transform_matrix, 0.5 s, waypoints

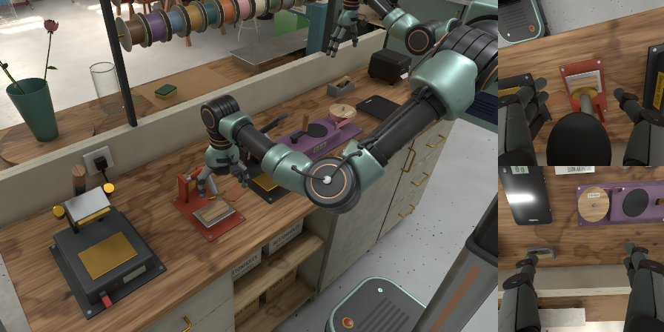R 654 -238 308, 0 0 -100, 0 100 0, 126, tips 0 -75 146, 12 74 147, -12 74 147. L 449 510 169, 1 0 -100, 26 97 0, 100, tips 0 59 145, 12 -58 146, -12 -58 147. Camera -142 933 843, 58 -51 -64, -65 -76 1
right matrix: -1.000 0.000 -0.001 0.654 0.000 1.000 0.000 -0.238 0.001 0.000 -1.000 0.308; gripper: 0.126; thumb: 0.000 -0.075 0.146; index: 0.012 0.074 0.147; middle: -0.012 0.074 0.147
left matrix: -0.965 0.261 0.008 0.449 0.261 0.965 0.002 0.510 -0.007 0.004 -1.000 0.169; gripper: 0.100; thumb: 0.000 0.059 0.145; index: 0.012 -0.058 0.146; middle: -0.012 -0.058 0.147

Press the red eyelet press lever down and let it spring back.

right matrix: -1.000 0.000 -0.002 0.657 0.000 1.000 -0.002 -0.237 0.002 -0.002 -1.000 0.307
left matrix: -0.966 0.260 0.000 0.397 0.260 0.966 -0.001 0.510 -0.001 -0.001 -1.000 0.087; index: 0.012 -0.059 0.146; middle: -0.012 -0.058 0.146
